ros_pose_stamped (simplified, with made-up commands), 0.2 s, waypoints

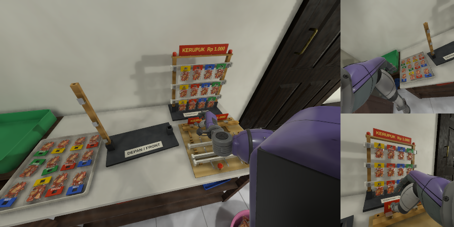R 472 -411 854, 73 -3 -68, 41 -79 47, 29, tips 15 25 124, 21 70 125, 5 69 125, -13 70 122. L 356 343 1140, 0 0 -100, -100 0 0, 96, tips 15 12 123, 21 -106 124, 4 -106 125, -13 -107 122. Base. Head -32 40. Camera 172 -46 1276, 65 -41 -64, -53 -85 0
right_pose: {position: {x: 0.4718, y: -0.4113, z: 0.8542}, orientation: {x: 0.868, y: 0.295, z: 0.373, w: 0.142}}
right_gripper: {position: 0.0295}
right_thumb: {thumb_x: 0.0152, thumb_y: 0.0250, thumb_z: 0.1239}
right_index: {index_x: 0.0212, index_y: 0.0698, index_z: 0.1252}
right_middle: {middle_x: 0.0045, middle_y: 0.0691, middle_z: 0.1250}
right_ring: {ring_x: -0.0128, ring_y: 0.0697, ring_z: 0.1218}
left_pose: {position: {x: 0.3558, y: 0.3425, z: 1.1404}, orientation: {x: 0.707, y: -0.708, z: 0.000, w: 0.001}}
left_gripper: {position: 0.0960}
left_thumb: {thumb_x: 0.0150, thumb_y: 0.0120, thumb_z: 0.1231}
left_index: {index_x: 0.0211, index_y: -0.1057, index_z: 0.1242}
left_middle: {middle_x: 0.0040, middle_y: -0.1062, middle_z: 0.1253}
left_ring: {ring_x: -0.0125, ring_y: -0.1069, ring_z: 0.1215}
base: {forward: 0.0000, left: 0.0000, turn_left: 0.000}
head: {pan: -0.562, tilt: 0.699}

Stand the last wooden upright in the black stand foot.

right_pose: {position: {x: 0.4702, y: -0.4323, z: 0.8457}, orientation: {x: 0.874, y: 0.341, z: 0.320, w: 0.135}}
right_thumb: {thumb_x: 0.0153, thumb_y: 0.0247, thumb_z: 0.1240}
right_index: {index_x: 0.0212, index_y: 0.0700, index_z: 0.1251}
left_pose: {position: {x: 0.3561, y: 0.3426, z: 1.1399}, orientation: {x: 0.707, y: -0.708, z: 0.000, w: 0.001}}
base: {forward: 0.0000, left: 0.0002, turn_left: 0.000}
